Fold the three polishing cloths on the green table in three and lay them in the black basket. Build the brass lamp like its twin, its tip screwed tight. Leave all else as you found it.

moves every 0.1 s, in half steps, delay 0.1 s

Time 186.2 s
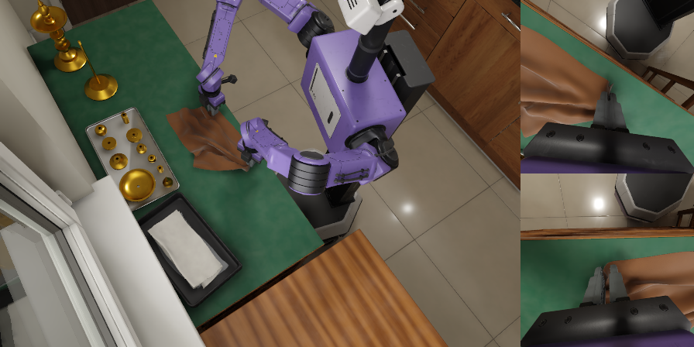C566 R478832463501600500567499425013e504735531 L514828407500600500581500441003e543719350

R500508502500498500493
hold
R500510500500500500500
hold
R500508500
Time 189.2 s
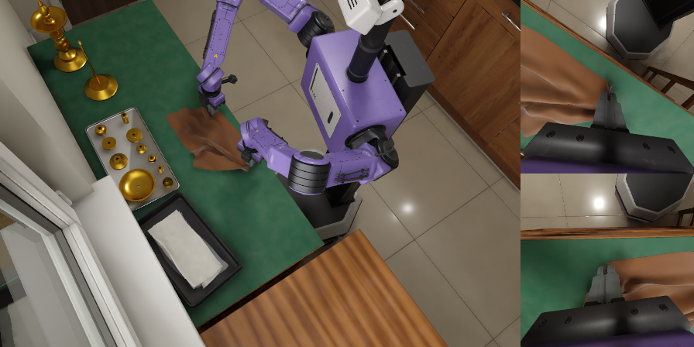C566 R478832463500600500567500426005e504735531 L514828407500600500581500441003e543719350

hold
hold
hold
R500510500
hold
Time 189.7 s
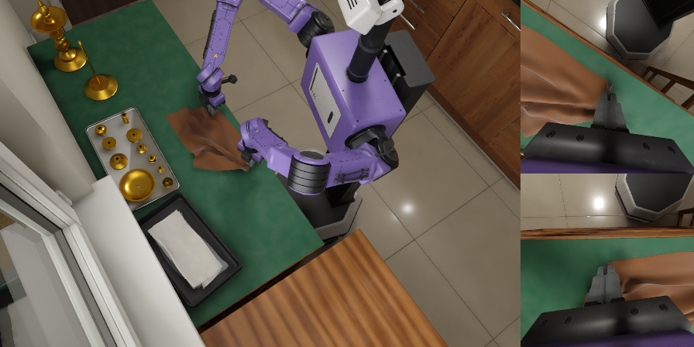C566 R478832463500600500567500426004e504735531 L514828407500600500581500441003e543719350

R500508500
hold
hold
hold
hold
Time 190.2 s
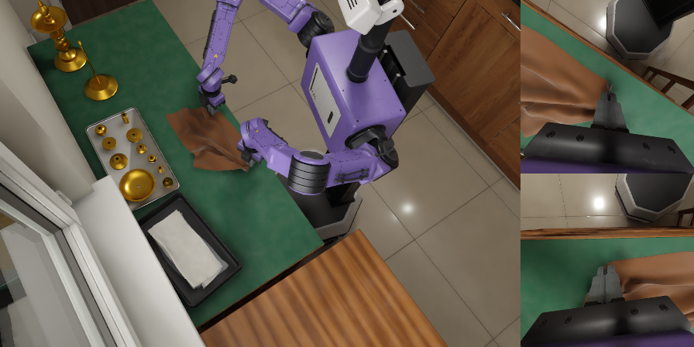C566 R478832463500600500567500426005e504735531 L514828407500600500581500441003e543719350

hold
R500510500
hold
R500508500
hold
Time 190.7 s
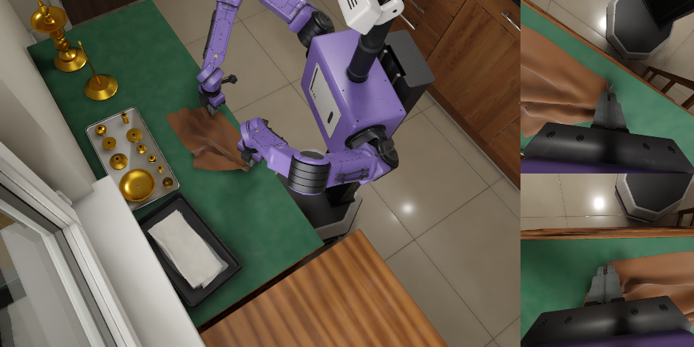C566 R478832463500600500567500426005e504735531 L514828407500600500581500441003e543719350

hold
hold
hold
R500510500
hold
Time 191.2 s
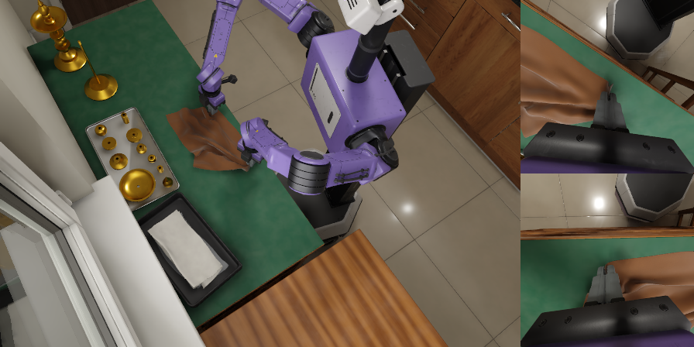C566 R478832463500600500567500426004e504735531 L514828407500600500581500441003e543719350

R500508500
hold
hold
R500504500
hold
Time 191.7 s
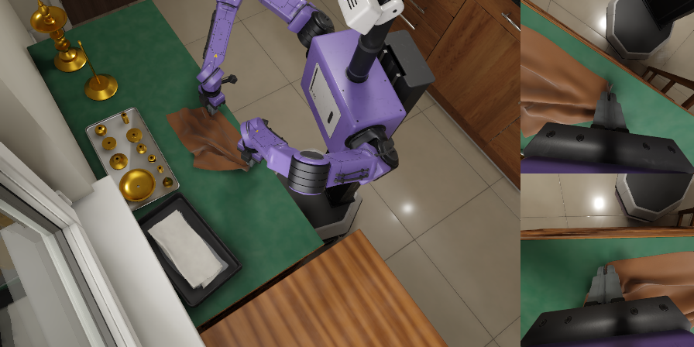C566 R478832463500600500567500426005e504735531 L514828407500600500581500441003e543719350

hold
R500502500
R500500500500500500500
R500498500
R500496500500500500495
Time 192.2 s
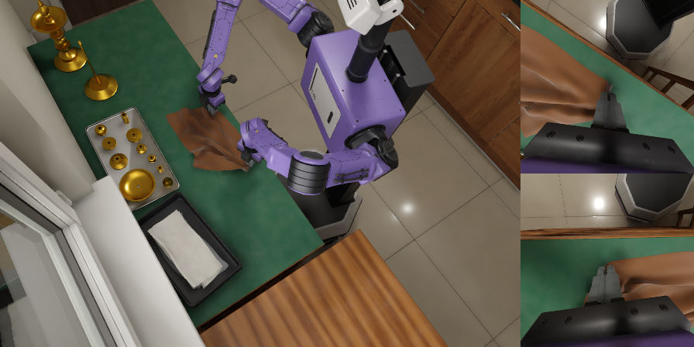C566 R478832463500600500567500426004e504735531 L514828407500600500581500441003e543719350

R502494500
R502494500
R502494500
R500496500502502500500
R500496500
